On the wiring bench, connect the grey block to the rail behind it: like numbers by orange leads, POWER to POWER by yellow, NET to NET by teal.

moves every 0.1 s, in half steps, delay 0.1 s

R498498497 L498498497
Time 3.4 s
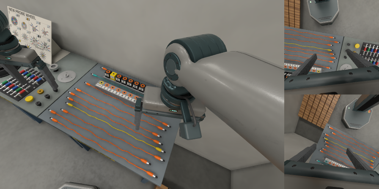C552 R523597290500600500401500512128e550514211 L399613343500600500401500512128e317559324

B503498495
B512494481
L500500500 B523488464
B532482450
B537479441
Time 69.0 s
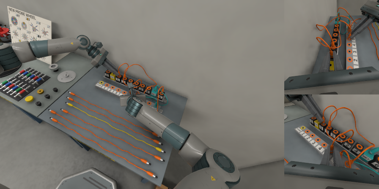C552 R496658374488563576599500516013e564605262 L475650407570570487482500402013e360593363

R502492495501500497510 L498492496500500500510
R502492495501500497509 L498492496500500500509
hold
hold
hold
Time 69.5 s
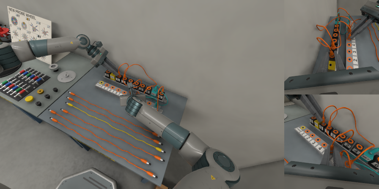C552 R496658374488563576599500516013e563605262 L474649407570570487482500402022e360593363

hold
R500494496 L499496498
R500478491 L491478500
R502456481e514468498 L481454502
R508422470494498496500 L471426498503500505500
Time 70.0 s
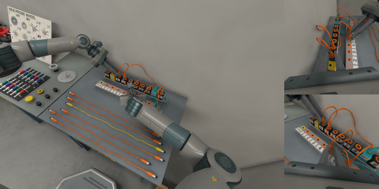C552 R496656373488563576599499515022e564604262 L474648407570570487482500402022e360592363

R513396463487494491500 L463406491504502514500
R518380463477488484500 L460404481509504524500
R523378465470484479500e518356525 L459410475511504532500
R528392465467482476500e507356528 L458424471513504536500
R530410460466482474503e501370522 L452440469512506539504
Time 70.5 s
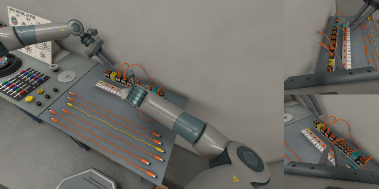C552 R498639367489570571598495520022e569585263 L468633406564576489481502402022e354578365

R531438452463480473500 L444462467512506539500
R533464444463480473500e496436511 L437480465512506539500e503438501
R535488439463480473500e492438511 L431496466512506539500
R538504436463482473500 L427506466512506539500
R540510435463482473500 L424512465513506541500
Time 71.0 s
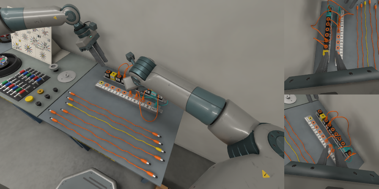C552 R506624357497588548591483537025e570564266 L456624399538592495476505403026e353563365

R539514433463482473500 L423514463513506541500
R538512431463480473500 L423514463513506541500
R538512431463480473500 L424512465513506541500
R541510432463482473500 L424512465512506539500
R542512434465482472500 L424510465512506539500
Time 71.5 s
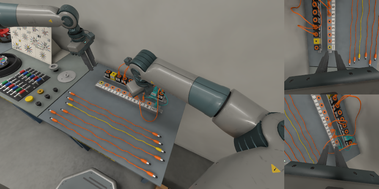C552 R513627345508596527582478553025e568556267 L441627392513599502471506405026e351557365

R542510434464482471500 L423512463512506539500
R542510434464482471500 L423510463513506541500
R541508432463482473500e482482522 L424510465513506541500
R540510435463482473500 L424510465513504541500
R539518437463482473500 L429516467513504541500
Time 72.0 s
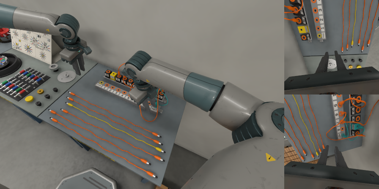C552 R523630330528596502568479570025e565552270 L424630385483598513464506407026e352553364

R536530441465482472500 L432528468513504541500e531500505
R533550447465482472500e465500543 L440550471512506539500e544514508
R530568455465480472500e457510554 L448568474512506539500
R523588465465480472500e448530564 L457590478512506539500
R519602469466482474500e444562569 L465602481513506538500
